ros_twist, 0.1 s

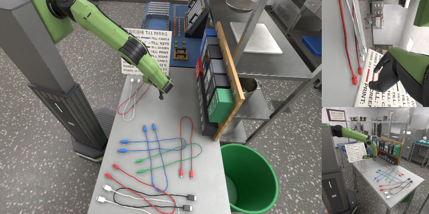R 200 -461 888, 81 21 -55, -14 98 17, 15, tips 15 25 124, 15 68 125, 6 44 74, -10 40 66. Base. Camera -544 -774 1628, 58 18 -79, 33 -94 2

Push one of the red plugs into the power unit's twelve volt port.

twist: {linear: {x: 0.004, y: -0.001, z: -0.021}, angular: {x: 0.02, y: -0.02, z: -0.07}}
gripper: {position: 0.015}
thumb: {thumb_x: 0.000, thumb_y: 0.000, thumb_z: 0.000}
index: {index_x: 0.000, index_y: 0.000, index_z: 0.000}
middle: {middle_x: 0.000, middle_y: 0.000, middle_z: 0.000}
ring: {ring_x: 0.000, ring_y: 0.000, ring_z: 0.000}
cmd_vel: {linear: {x: 0.000, y: 0.000}, angular: {z: 0.00}}
